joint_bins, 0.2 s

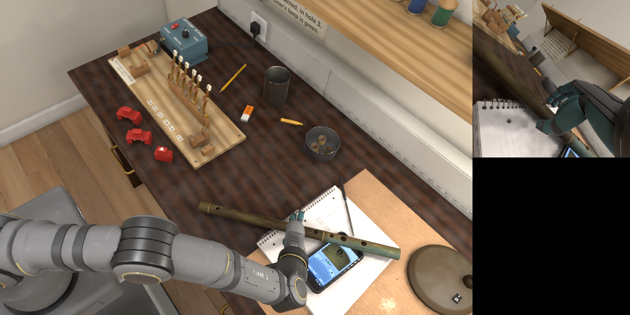R joints 40 72 1 67 -97 -63 43, 575 -199 31, 40 26 -88, 69 55 48, 37, tips 13 15 104, 18 64 105, 4 65 105. Torso joints 550. Base. Camera 250 -397 884, 33 45 -83, 80 -60 0

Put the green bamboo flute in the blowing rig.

127 130 128 126 128 128 128 120 128 128 128 128 128 128 128 128 128 128 128 128 128
